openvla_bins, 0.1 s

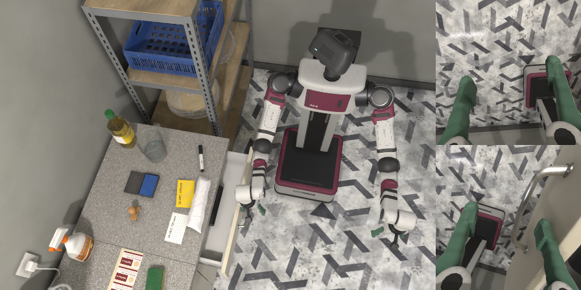R 157 293 1695, 26 47 84, -93 -10 34, 83. L 722 380 1597, 7 47 88, -100 -1 9, 100. Camera 1742, -11 -45 -89

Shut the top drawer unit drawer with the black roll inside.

117 128 133 131 117 133 213 128 128 128 128 128 128 255
